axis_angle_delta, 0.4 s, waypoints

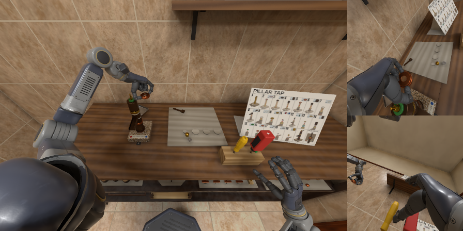R 377 -236 175, 70 71 7, -12 2 99, 96, tips 15 -12 123, 21 106 124, 4 106 125, -13 107 122, -28 104 102. L 524 310 274, -8 -19 -98, -91 42 0, 26, tips 16 -19 107, 16 -75 107, 6 -45 63, -10 -43 56, -22 -42 51. Base. Head 18 44. Camera 111 27 612, 68 22 -70, 31 -95 0

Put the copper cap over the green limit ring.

right position: 0.0 0.0 0.0; thumb: 0.0 0.0 0.0; index: 0.0 0.0 0.0; ring: 0.0 0.0 0.0
left position: -2.7 6.0 3.6; rotation: -0.26 -0.02 0.97 0.6; gripper: 1.1; thumb: 0.0 -0.6 -0.1; index: 0.1 0.6 -0.2; ring: 0.0 0.0 0.0; little: 0.0 0.0 0.0
base: 0.0 0.0 0.0
